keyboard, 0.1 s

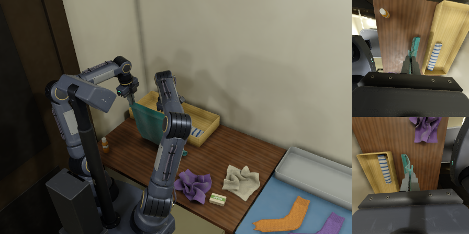R -79 1060 1326, 6 99 9, -57 10 -81, 4. L -274 1061 1461, 6 99 9, 57 -11 82, 4. Base. Camera 1376, -3 63 78, 100 5 0

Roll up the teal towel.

R> a6 r4 s8 x4 L> a5 r4 s7 x4
